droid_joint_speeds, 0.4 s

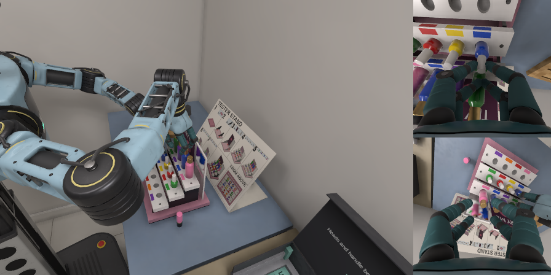R joints 113 67 -100 115 98 -90 -54, 453 -271 310, 15 3 -99, -20 98 0, 30, tips 18 -23 131, 19 23 131, -19 23 131, -19 -23 131. L joints 69 7 -83 90 48 -80 -21, 494 -94 156, 39 -18 -90, 23 97 -9, 9, tips 18 11 131, 19 -14 131, -19 -7 130, -19 4 130. Torso joints 812. Base. Camera 168 -742 767, 50 61 -61, 80 -59 7

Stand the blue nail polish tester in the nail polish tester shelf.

[0.00, 0.00, 0.00, 0.00, 0.00, 0.00, 0.00, 0.73, 0.000, 0.000, 0.000, 0.000, 0.000, 0.000, 0.000, 0.000, 0.000, 0.000, 0.000, 0.000, 0.01, -0.07, -0.03, -0.07, -0.02, -0.04, -0.01, 1.00, 0.000, 0.000, 0.000, 0.000, 0.000, 0.000, 0.000, 0.000, 0.000, 0.000, 0.000, 0.000, 0.000, 0.000, 0.000, 0.000]
